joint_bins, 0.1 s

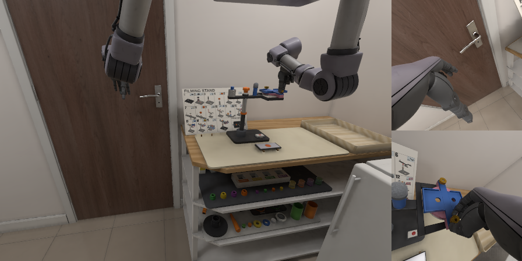R joints -1 10 113 -14 -84 42, 448 -379 305, 1 1 -100, 75 -66 0, 17, tips 15 28 124, 22 60 125, 5 61 125, -12 42 56, -28 40 51. L joints 21 21 79 22 -64 -4, 593 425 273, 0 0 -100, -100 0 0, 96, tips 15 12 123, 26 -105 124, 5 -106 125, -16 -106 122, -40 -102 103. Torso joints 788. Base. Camera -417 247 471, 91 -18 -38, -19 -98 1

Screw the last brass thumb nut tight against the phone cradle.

138 121 114 109 112 161 6 128 128 128 128 128 128 128 128 128 128 128 128 128 128 128 128 128 128 128 128 128 255 128 128 128 128 128 128 128 128 128 128 128 128 128 128 128 128 128 128 128
